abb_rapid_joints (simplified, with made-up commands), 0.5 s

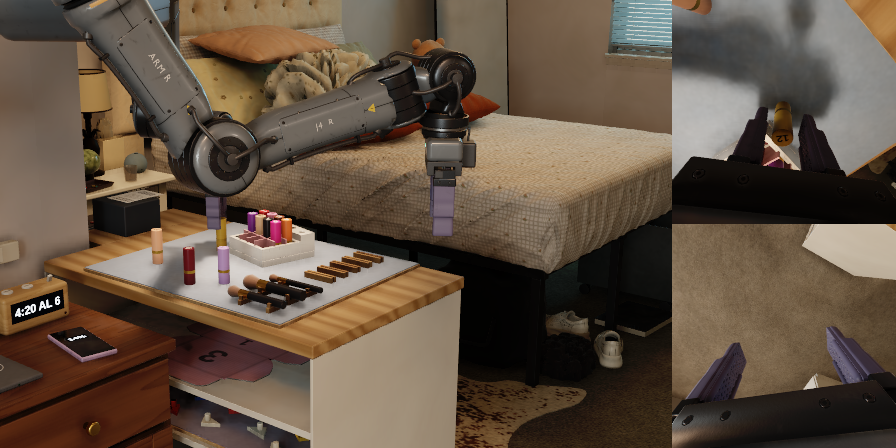R joints 24 -9 -33 83 18 -109 17, 500 7 1078, 0 0 -100, 0 100 0, 94. L joints -4 14 90 68 -28 -80 -68, 48 698 876, 1 0 -100, 10 99 0, 38. Torso joints 731. Base. Camera 423 -1424 1460, -5 96 -27, 100 5 0
T_ROB_R: MoveAbsJ [24.4,-9.5,-32.8,82.8,17.5,-109.0,17.0], v10, fine, tool0;
T_ROB_R: g_MoveTo 94.0;
T_ROB_L: MoveAbsJ [-4.2,13.6,89.9,67.6,-28.4,-80.3,-67.7], v10, fine, tool0;
T_ROB_L: g_MoveTo 37.5;
Set_torso [730.8];
Set_base [0.0,0.0,0.0];

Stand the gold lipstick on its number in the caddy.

T_ROB_L: g_MoveTo 13.5;
Set_base [-0.1,0.0,0.0];
